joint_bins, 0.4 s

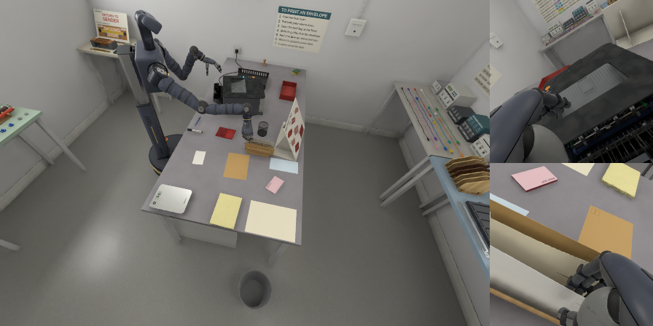R joints 53 27 -4 42 -6 -89 106, 641 -558 106, 34 8 -94, -46 -85 -24, 17, tips 15 31 124, 21 62 126, 4 63 125, -13 63 122, -28 65 109. L joints 27 14 -18 134 20 -100 23, 492 105 271, 22 -18 -96, -94 23 -26, 96, tips 15 12 123, 21 -106 124, 4 -106 125, -13 -107 121, -28 -103 103. Torso joints 711. Base. Camera 211 -1585 1189, 22 58 -78, 96 -28 6

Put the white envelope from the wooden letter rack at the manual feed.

128 128 128 128 128 128 128 16 128 132 128 128 123 128 128 124 128 128 124 128 128 123 128 128 128 128 128 128 128 128 255 128 128 128 128 128 128 128 128 128 128 128 128 128 128 128 128 128 128 128
